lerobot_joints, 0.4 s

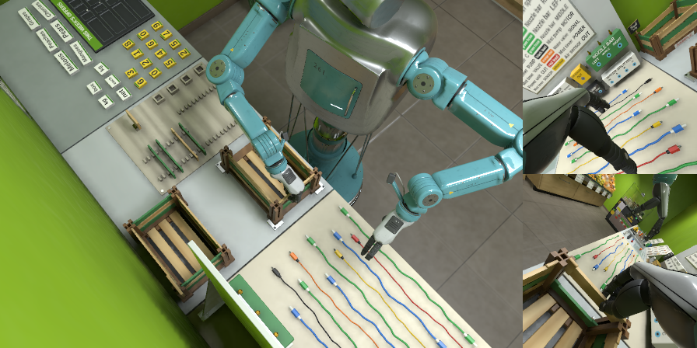R joints 64 9 -76 86 67 -58 -18, 430 101 131, 7 1 -100, 8 100 2, 1, tips 15 39 125, 23 56 125, 5 54 125. L joints 34 92 -40 127 60 -53 47, 407 389 219, 0 0 -100, -100 0 0, 96, tips 15 12 123, 21 -106 124, 4 -106 125. Torso joints 411. Base. Camera 868 335 1476, -30 -24 -92, -64 77 0
{"right_j1.pos": 64.0, "right_j2.pos": 9.3, "right_j3.pos": -75.6, "right_j4.pos": 85.6, "right_j5.pos": 67.0, "right_j6.pos": -58.1, "right_j7.pos": -17.5, "right_grip.pos": 1, "right_thumb_x.pos": 14.7, "right_thumb_y.pos": 38.7, "right_thumb_z.pos": 124.7, "right_index_x.pos": 23.3, "right_index_y.pos": 55.6, "right_index_z.pos": 125.3, "right_middle_x.pos": 5.0, "right_middle_y.pos": 53.8, "right_middle_z.pos": 125.4, "left_j1.pos": 34.0, "left_j2.pos": 92.1, "left_j3.pos": -39.9, "left_j4.pos": 127.0, "left_j5.pos": 59.7, "left_j6.pos": -53.2, "left_j7.pos": 46.6, "left_grip.pos": 100, "left_thumb_x.pos": 15.2, "left_thumb_y.pos": 12.0, "left_thumb_z.pos": 123.1, "left_index_x.pos": 21.2, "left_index_y.pos": -105.7, "left_index_z.pos": 124.2, "left_middle_x.pos": 4.1, "left_middle_y.pos": -106.2, "left_middle_z.pos": 125.3, "t1.pos": 410.6, "forward.pos": 0.0, "left.pos": 0.0, "turn_left.pos": 0.0}

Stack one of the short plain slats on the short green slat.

{"right_j1.pos": 61.2, "right_j2.pos": 9.0, "right_j3.pos": -76.7, "right_j4.pos": 82.6, "right_j5.pos": 65.4, "right_j6.pos": -54.6, "right_j7.pos": -20.4, "right_grip.pos": 0, "right_thumb_x.pos": 14.0, "right_thumb_y.pos": 53.7, "right_thumb_z.pos": 119.5, "right_index_x.pos": 21.9, "right_index_y.pos": 48.5, "right_index_z.pos": 122.4, "right_middle_x.pos": 5.0, "right_middle_y.pos": 45.2, "right_middle_z.pos": 121.1, "left_j1.pos": 34.0, "left_j2.pos": 92.0, "left_j3.pos": -39.8, "left_j4.pos": 126.9, "left_j5.pos": 59.7, "left_j6.pos": -53.3, "left_j7.pos": 46.5, "left_grip.pos": 100, "left_thumb_x.pos": 15.2, "left_thumb_y.pos": 12.0, "left_thumb_z.pos": 123.1, "left_index_x.pos": 21.2, "left_index_y.pos": -105.7, "left_index_z.pos": 124.2, "left_middle_x.pos": 4.1, "left_middle_y.pos": -106.2, "left_middle_z.pos": 125.3, "t1.pos": 410.5, "forward.pos": 0.0, "left.pos": 0.0, "turn_left.pos": 0.0}
